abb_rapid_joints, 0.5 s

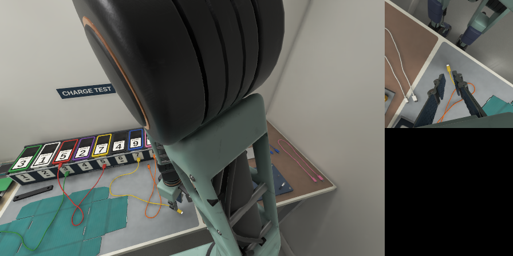R joints -61 15 -39 147 24 23 133, 275 108 80, 0 -1 -100, -75 66 -1, 24. Torso joints 374. Base. Camera 2 114 699, 73 -19 -65, -25 -97 0
MoveAbsJ [-60.7,15.2,-38.5,146.6,23.6,23.2,132.7], vmax, fine, tool0;
g_MoveTo 24.0;
Set_torso [374.0];
Set_base [0.0,0.0,0.0];

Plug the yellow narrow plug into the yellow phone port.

MoveAbsJ [-50.9,21.5,-28.3,147.0,35.2,16.9,123.4], vmax, fine, tool0;
